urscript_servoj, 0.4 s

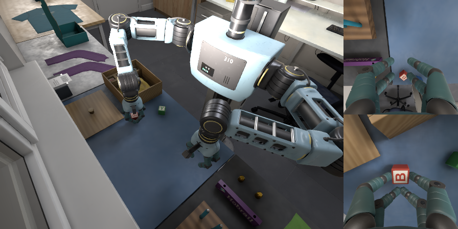R joints 95 55 -105 117 -93 78 91, 420 -194 53, 0 0 -100, -87 49 0, 29, tips 19 -23 131, 19 22 131, -19 5 131, -19 -6 130. L joints 99 51 -90 118 -82 93 -32, 411 163 156, 0 0 -100, -15 -99 0, 26, tips 19 21 131, 19 -21 131, -19 -21 131, -19 21 131. Torso joints 597. Base. Camera 690 259 716, -48 -41 -78, -69 73 4
servoj([1.6600, 0.9547, -1.8350, 2.0367, -1.6148, 1.3694, 1.5894]) # right
rq_move(189) # right
set_thumb([0.019, -0.023, 0.131]) # right
set_index([0.019, 0.022, 0.131]) # right
set_middle([-0.019, 0.005, 0.131]) # right
set_ring([-0.019, -0.006, 0.130]) # right
servoj([1.7284, 0.8889, -1.5753, 2.0528, -1.4336, 1.6252, -0.5573]) # left
rq_move(196) # left
set_thumb([0.019, 0.021, 0.131]) # left
set_index([0.019, -0.021, 0.131]) # left
set_middle([-0.019, -0.021, 0.131]) # left
set_ring([-0.019, 0.021, 0.131]) # left
set_torso([0.597])
set_base([0.000, 0.000, 0.0000])

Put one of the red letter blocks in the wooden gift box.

servoj([1.7055, 0.9730, -1.7974, 2.0559, -1.5616, 1.4314, 1.5796]) # right
rq_move(224) # right
set_thumb([0.019, -0.013, 0.128]) # right
set_index([0.019, 0.005, 0.125]) # right
set_middle([-0.019, -0.010, 0.123]) # right
set_ring([-0.019, 0.009, 0.123]) # right
set_thumb([0.019, 0.020, 0.131]) # left
set_index([0.019, -0.021, 0.132]) # left
set_middle([-0.019, -0.021, 0.132]) # left
